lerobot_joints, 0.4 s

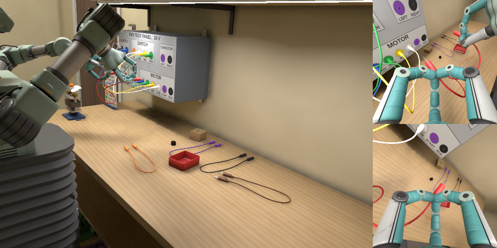R joints 134 -3 -105 92 -120 100 -37, 531 71 291, 68 -15 -72, 3 -97 23, 0, tips 0 -10 133, 5 2 131, -7 6 134. L joints 121 73 -101 119 -85 43 -75, 512 229 291, 62 -66 -42, -53 -75 39, 1, tips 0 11 132, 5 -2 129, -8 -5 132. Torso joints 239. Base. Camera -101 -1063 533, 60 74 -31, 78 -62 5
{"right_j1.pos": 133.6, "right_j2.pos": -2.6, "right_j3.pos": -105.5, "right_j4.pos": 91.6, "right_j5.pos": -120.3, "right_j6.pos": 99.7, "right_j7.pos": -37.0, "right_grip.pos": 0, "right_thumb_x.pos": 0.0, "right_thumb_y.pos": -9.8, "right_thumb_z.pos": 133.3, "right_index_x.pos": 5.3, "right_index_y.pos": 2.0, "right_index_z.pos": 130.9, "right_middle_x.pos": -6.8, "right_middle_y.pos": 6.1, "right_middle_z.pos": 134.4, "left_j1.pos": 121.0, "left_j2.pos": 72.8, "left_j3.pos": -100.9, "left_j4.pos": 119.4, "left_j5.pos": -84.9, "left_j6.pos": 43.1, "left_j7.pos": -74.8, "left_grip.pos": 1, "left_thumb_x.pos": 0.0, "left_thumb_y.pos": 10.8, "left_thumb_z.pos": 131.7, "left_index_x.pos": 5.2, "left_index_y.pos": -2.3, "left_index_z.pos": 129.0, "left_middle_x.pos": -8.1, "left_middle_y.pos": -5.0, "left_middle_z.pos": 131.8, "t1.pos": 239.0, "forward.pos": 0.0, "left.pos": 0.0, "turn_left.pos": 0.0}

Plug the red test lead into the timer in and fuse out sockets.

{"right_j1.pos": 133.7, "right_j2.pos": -3.8, "right_j3.pos": -105.5, "right_j4.pos": 90.5, "right_j5.pos": -120.1, "right_j6.pos": 99.8, "right_j7.pos": -37.6, "right_grip.pos": 0, "right_thumb_x.pos": 0.0, "right_thumb_y.pos": -1.0, "right_thumb_z.pos": 127.3, "right_index_x.pos": -2.0, "right_index_y.pos": -1.8, "right_index_z.pos": 125.5, "right_middle_x.pos": 4.6, "right_middle_y.pos": -2.2, "right_middle_z.pos": 124.0, "left_j1.pos": 120.6, "left_j2.pos": 73.8, "left_j3.pos": -100.8, "left_j4.pos": 118.9, "left_j5.pos": -83.5, "left_j6.pos": 43.4, "left_j7.pos": -77.1, "left_grip.pos": 0, "left_thumb_x.pos": 0.0, "left_thumb_y.pos": 5.2, "left_thumb_z.pos": 127.8, "left_index_x.pos": 0.1, "left_index_y.pos": 0.0, "left_index_z.pos": 125.6, "left_middle_x.pos": 0.1, "left_middle_y.pos": 0.0, "left_middle_z.pos": 125.7, "t1.pos": 239.0, "forward.pos": 5.5, "left.pos": 45.8, "turn_left.pos": 3.3}
